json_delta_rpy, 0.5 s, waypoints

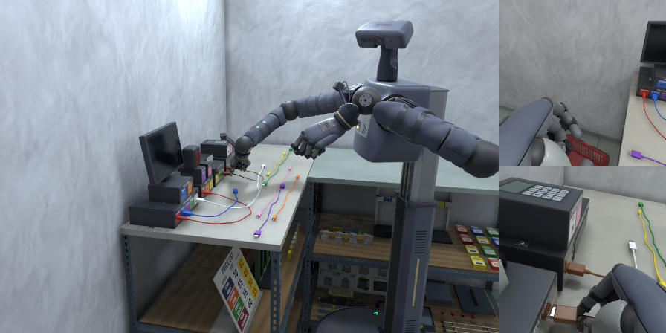R 584 -365 38, 43 -21 -88, -42 -91 1, 0, tips 9 45 123, 15 59 127, 6 45 63, -10 43 56, -22 42 51. L 391 362 312, 18 -48 -86, -94 -34 0, 15, tips 17 -26 106, 17 -68 108, 7 -44 74, -10 -40 66, -21 -39 60. Base. Camera 636 1545 636, -7 -96 -29, -100 7 0

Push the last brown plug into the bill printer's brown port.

{"right": {"position": {"x": 27.9, "y": -5.2, "z": -1.1}, "rotation": {"roll": 0.2, "pitch": -2.0, "yaw": 0.9}, "thumb": {"thumb_x": 9.1, "thumb_y": 22.4, "thumb_z": -10.3}, "index": {"index_x": 6.2, "index_y": -32.1, "index_z": -14.2}, "middle": {"middle_x": 0.0, "middle_y": -0.5, "middle_z": 0.2}, "ring": {"ring_x": -0.1, "ring_y": 0.3, "ring_z": -0.2}, "little": {"little_x": 0.4, "little_y": 0.0, "little_z": 0.1}}, "left": {"position": {"x": -1.2, "y": 1.3, "z": -0.2}, "rotation": {"roll": 0.6, "pitch": 0.3, "yaw": 0.3}, "thumb": {"thumb_x": -0.1, "thumb_y": 0.1, "thumb_z": 0.0}, "index": {"index_x": -0.2, "index_y": 0.0, "index_z": -0.1}, "middle": {"middle_x": 0.0, "middle_y": 0.0, "middle_z": 0.1}, "ring": {"ring_x": 0.0, "ring_y": 0.4, "ring_z": -0.3}, "little": {"little_x": 0.2, "little_y": 0.0, "little_z": 0.1}}, "base": {"forward": 0.2, "left": 0.0, "turn_left": 0.0}}
